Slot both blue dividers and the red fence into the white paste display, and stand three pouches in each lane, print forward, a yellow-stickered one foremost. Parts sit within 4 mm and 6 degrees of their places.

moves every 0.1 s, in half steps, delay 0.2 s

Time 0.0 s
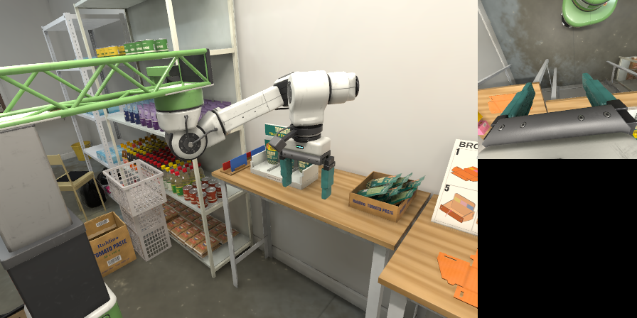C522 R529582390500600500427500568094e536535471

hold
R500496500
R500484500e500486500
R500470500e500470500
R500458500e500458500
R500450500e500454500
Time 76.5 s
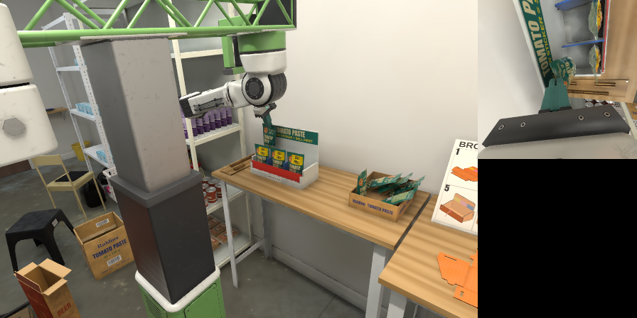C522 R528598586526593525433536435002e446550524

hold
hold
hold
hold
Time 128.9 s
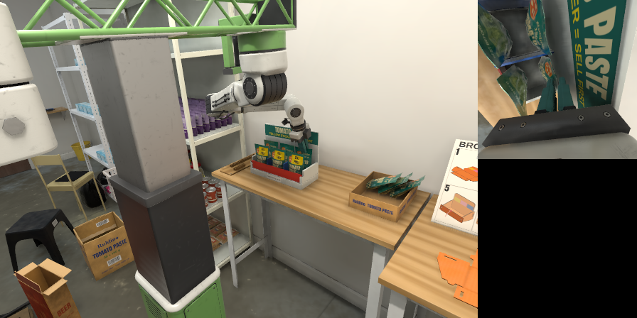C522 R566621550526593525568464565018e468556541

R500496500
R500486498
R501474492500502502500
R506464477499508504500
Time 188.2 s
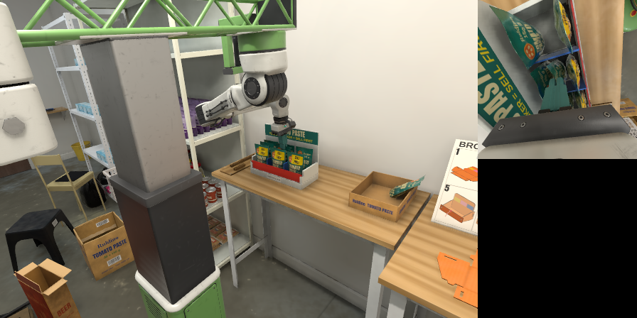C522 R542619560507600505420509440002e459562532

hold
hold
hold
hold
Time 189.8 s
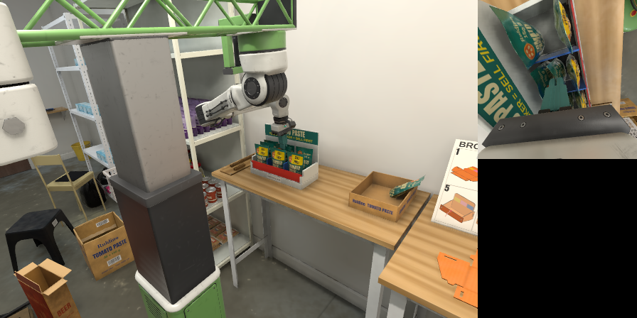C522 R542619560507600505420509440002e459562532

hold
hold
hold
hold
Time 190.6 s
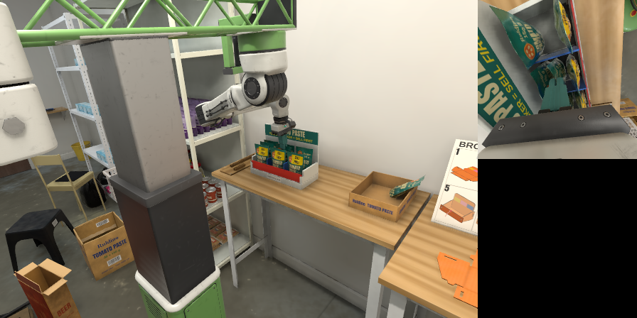C522 R542619560507600505420509440002e459562532

R500498498500506500500
R501498496500512500500
R501498496500514500500
R501498496500512500500
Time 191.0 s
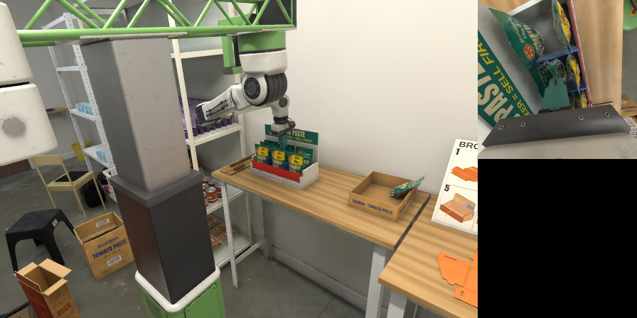C522 R542619560507600505418509444002e459562532

R502498498500508500500
R502498498
hold
hold
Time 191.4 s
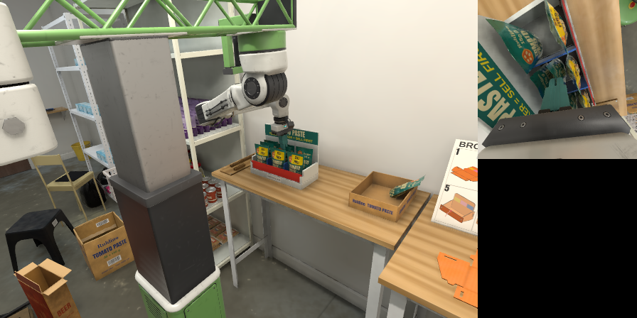C522 R542619560507600505415509449002e459562532

hold
hold
hold
hold
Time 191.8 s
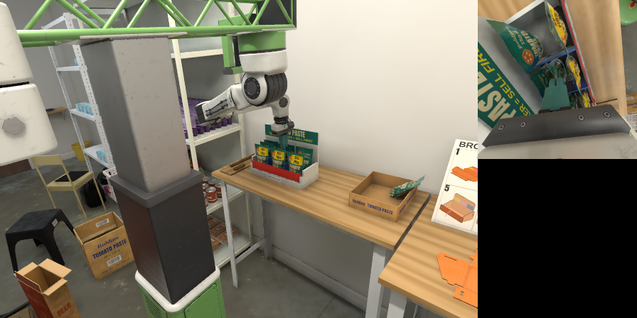C522 R542619559507600505415509449002e459562532

hold
hold
hold
hold
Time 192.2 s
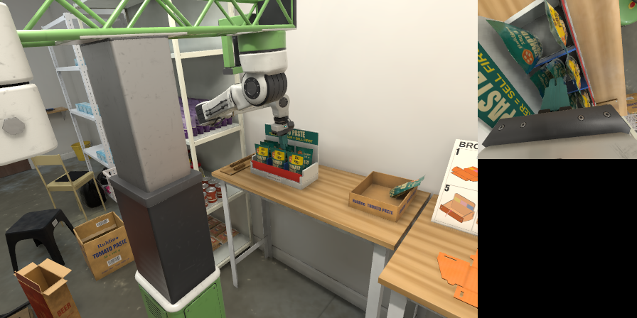C522 R542619559507600505415509449002e459562532

hold
hold
hold
hold
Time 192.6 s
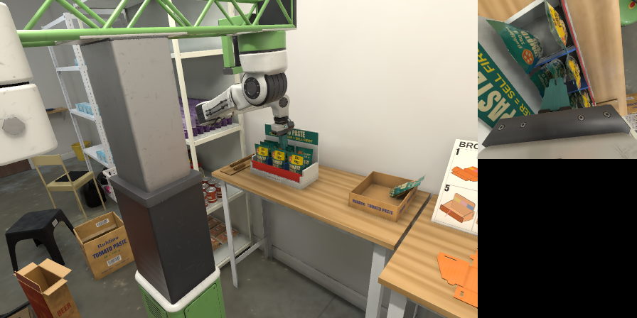C522 R542619559507600505415509449002e459562532

hold
hold
hold
hold
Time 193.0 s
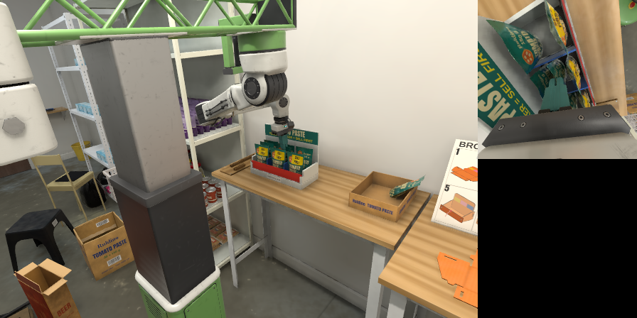C522 R542619559507600504415509449002e459562532

hold
hold
hold
hold
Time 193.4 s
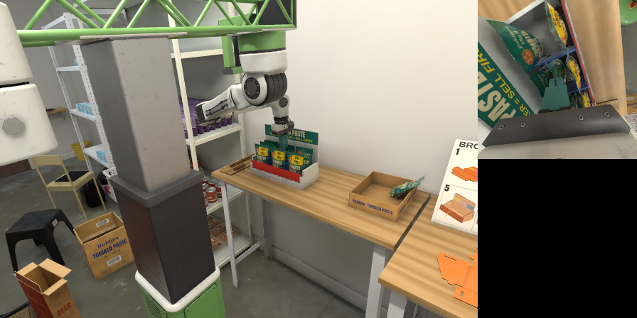C522 R542619559507600504415509449002e459562532

hold
hold
hold
hold
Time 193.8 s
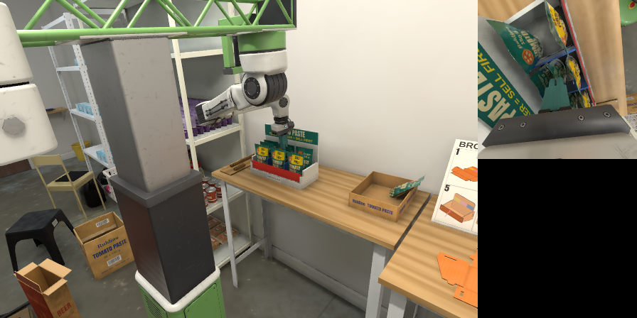C522 R542619559507600504415509449002e459562532

hold
hold
hold
hold
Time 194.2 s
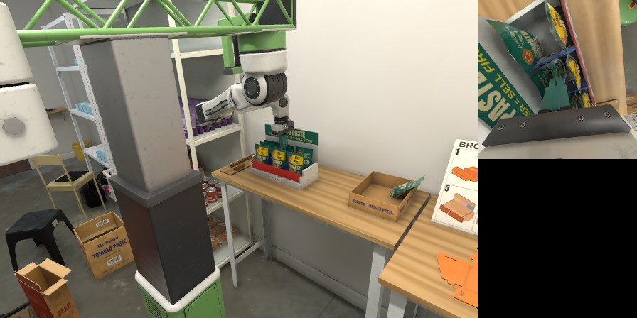C522 R542619559507600505415509449002e459562532

hold
hold
hold
hold
hold
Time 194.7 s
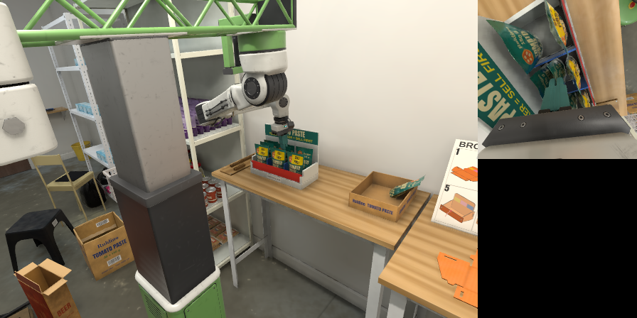C522 R542619559507600505415509449002e459562532

hold
hold
hold
hold
hold
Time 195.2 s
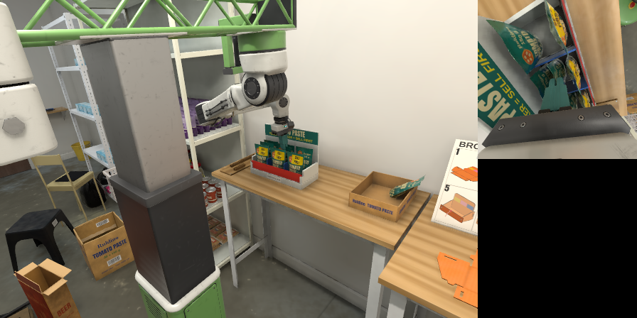C522 R542619559507600504415509449002e459562532

hold
hold
hold
hold
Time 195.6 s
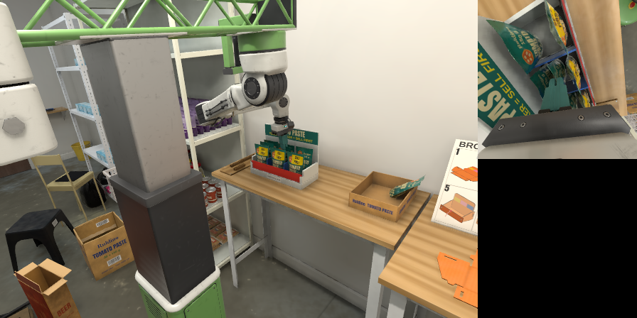C522 R542619559507600504415509449002e459562532

hold
hold
hold
hold
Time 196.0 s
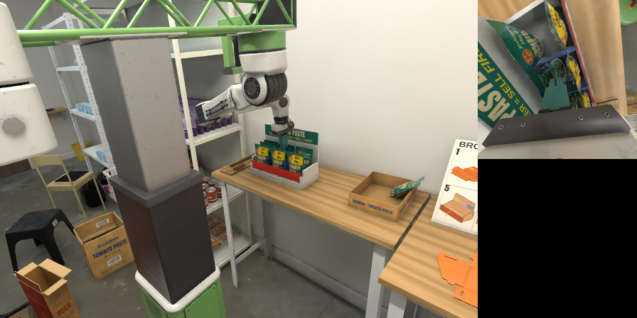C522 R542619559507600504415509449002e459562532

hold
hold
hold
hold
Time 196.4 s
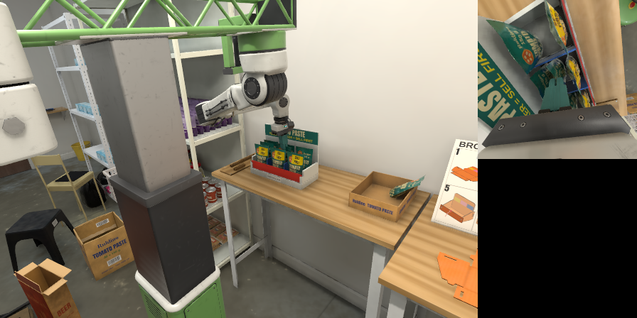C522 R542619559507600504415509449002e459562532

R498502500
R496506501
R496508501
R498508500e498500498
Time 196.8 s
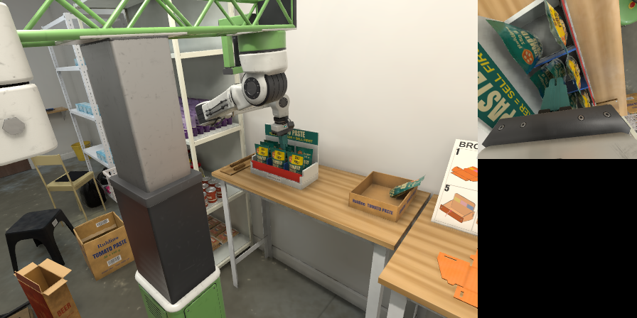C522 R542620560507600504415509449002e459562532

R500508500e498498500
R500504500
R498500502
R495500507
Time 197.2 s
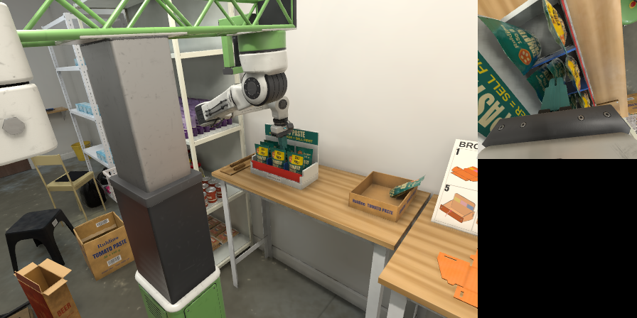C522 R542622560507600505415509449002e459562531

R493500509
R495498507
hold
hold
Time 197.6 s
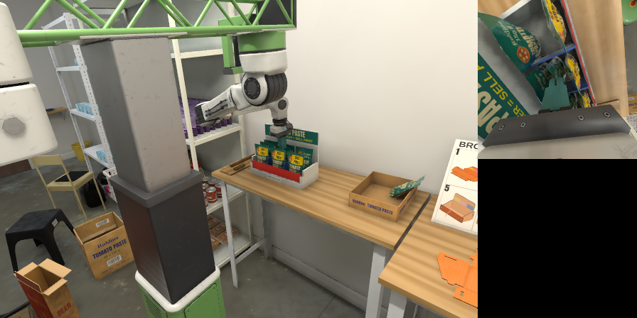C522 R541622561507600504415509449002e458562531

hold
hold
hold
hold
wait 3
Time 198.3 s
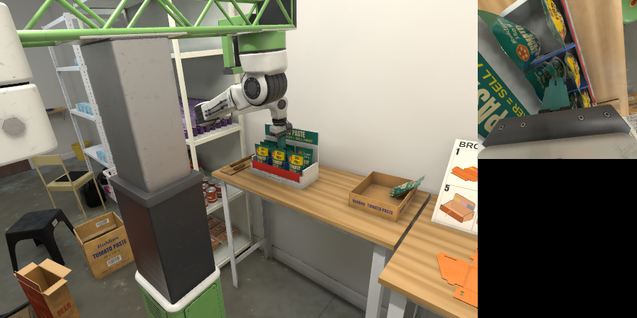C522 R541622561507600504415509449002e458562531

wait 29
R500500500500500500523
hold
hold
hold
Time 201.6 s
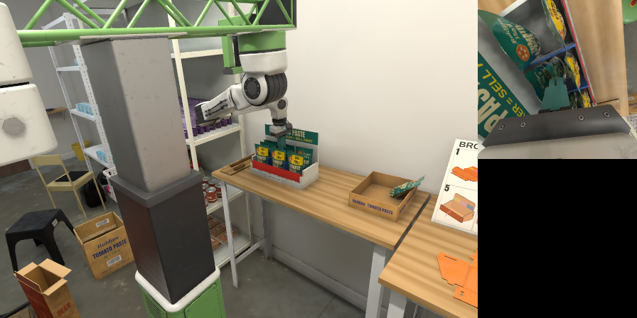C522 R541622561507600504415509449004e458562531

hold
hold
R500496500
R500486500
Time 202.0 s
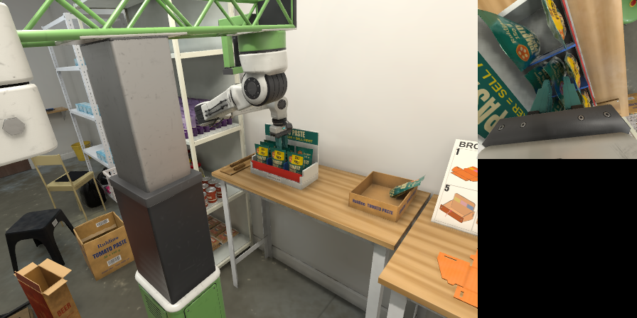C522 R541622561507600504415509449025e458562531

R504474497500504500500
R511462490500512500500
R519458481500522502500
R529464469502536502500e518470525
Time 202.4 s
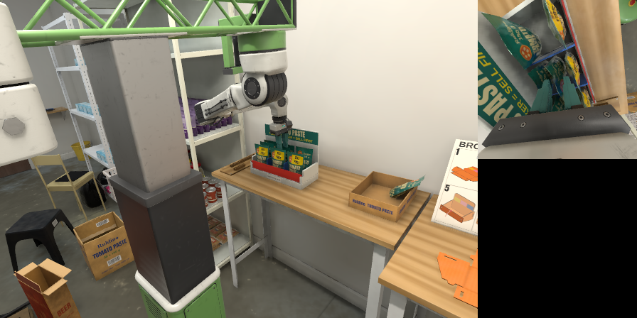C522 R542617561508600504413509452025e459559532

R540476457502550502500
R549486450503560504500
R552492445501562504500
R552494445501564504500
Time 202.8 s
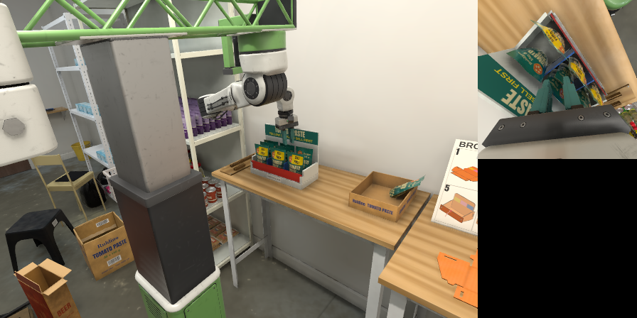C522 R550611552507600504401507485025e464555539

R552496445503564504500e556482535
R552496445503564504500e563478536
R552494445503564504500
R552494445503564504500
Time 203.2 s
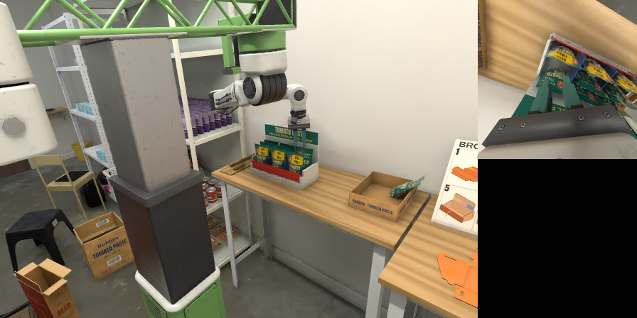C522 R561610540505600502406504533025e476551546

R554496445501564504500
R554498447501564506500
R554498449501564506500
R557500452501564506500e596480519
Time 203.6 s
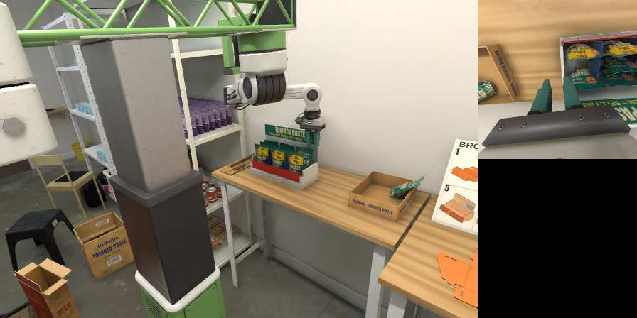C522 R573609528502600502432500574025e493549553

R560502456501562508500
R562504458502562510500
R562504458500564510500
R562504458500564510500
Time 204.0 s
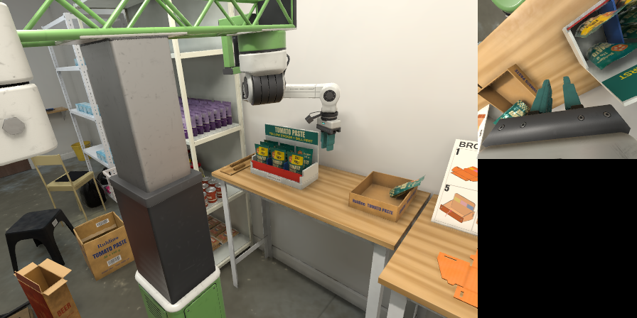C522 R586610519497600503474497597025e515546556

R562504458502562510500
R562506458502562510500e600486482
R562506458500564510500e601484473
R562504458500564510500
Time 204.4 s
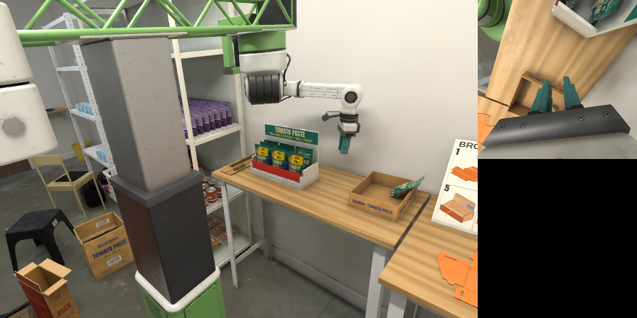C522 R600611509491599506522496597025e538544553

R562502458500564510500
R562504458500562510500
R562504458498562511500
R562504458496562513500e581488450
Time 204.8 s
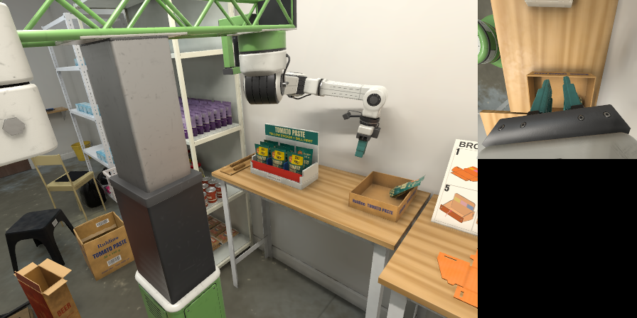C522 R613612500486598511565500576025e558542545

R562504458496562515500
R562504458494562515500
R560506458492562515500
R562506458492562515500
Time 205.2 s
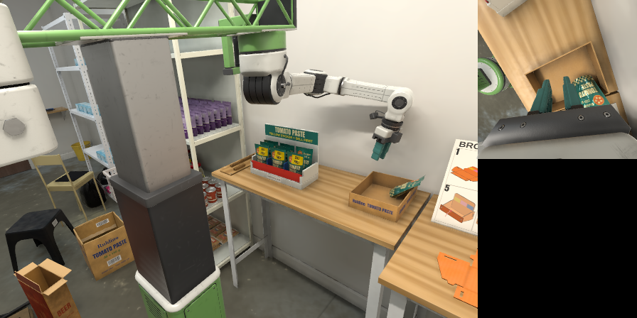C522 R627613491481597515592512539025e575540534

R562504456492562515500
R562504456492562515500e562494423
R560506458493564517500
R562506459493564517500
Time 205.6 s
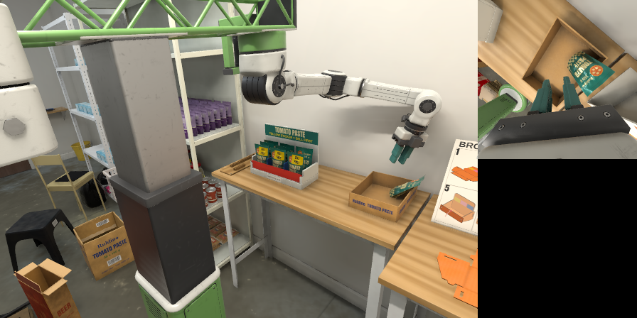C522 R640614482477595519597525493025e589541518

R558510460492560515500
R553514463492556515500
R546518468492548515500
R535514476494536511500
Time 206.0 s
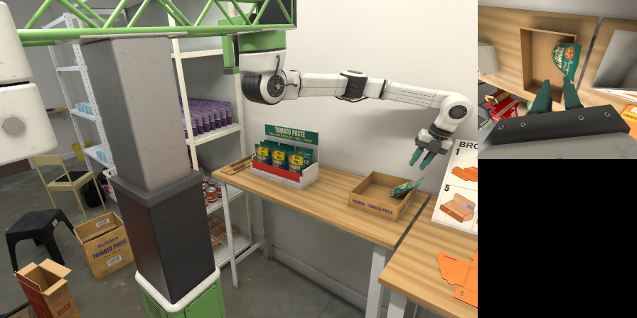C522 R653617473474593525580535451025e599542500

R520510487495522507500
R509504494498510502500
hold
hold
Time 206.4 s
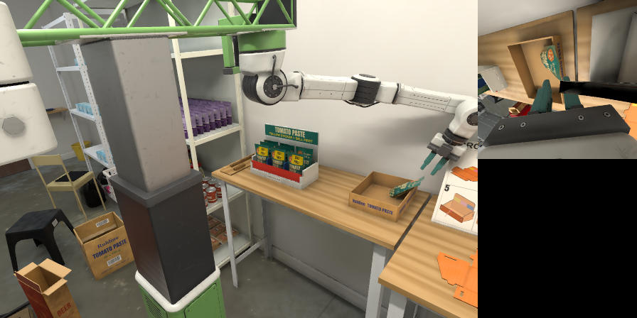C522 R658619470473593526567538436025e602544489

hold
R502508510
R505520517
R504534526500502500500
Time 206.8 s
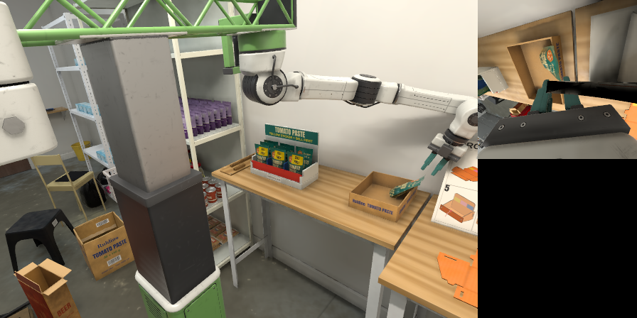C522 R659620470473593526567538436025e602544490

R501544528
R493552530
R486560527
R481562523
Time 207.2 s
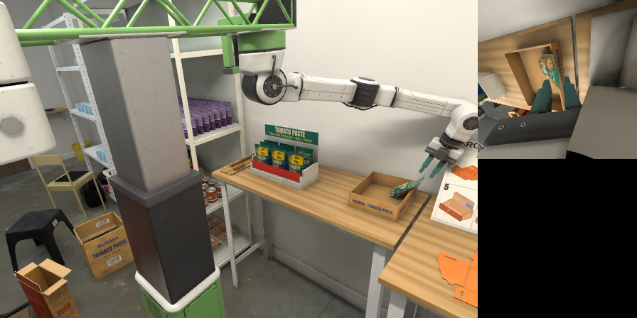C522 R660625474477594526566534434025e601547491

R477560522e501530480
R477556518
hold
R502502500500500502500
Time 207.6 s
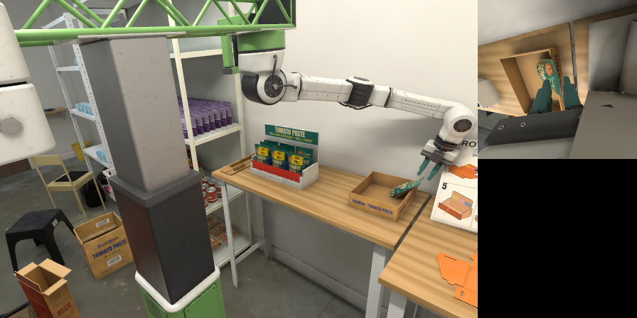C522 R660627476484596525569529433025e600547497

R499500492499504504500
hold
R497500494503500506500
hold
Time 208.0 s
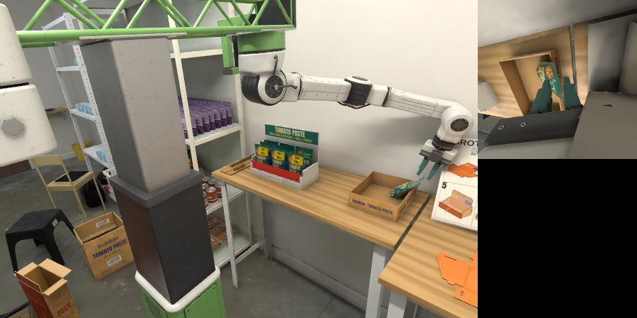C522 R661627477484596524569528433025e599547498

hold
R494506499
hold
hold
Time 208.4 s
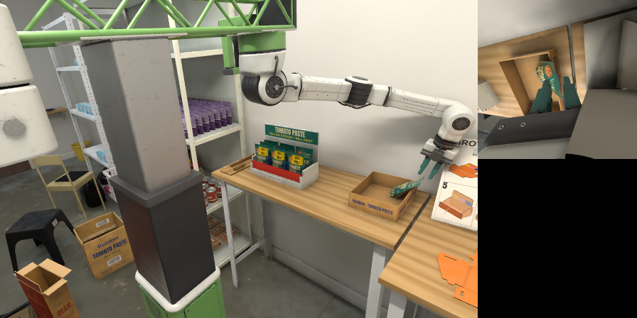C522 R661626476484596523568528432025e599546497

R494506501502498500500
R492504503
R491498508498498498500
R489492510493498495500
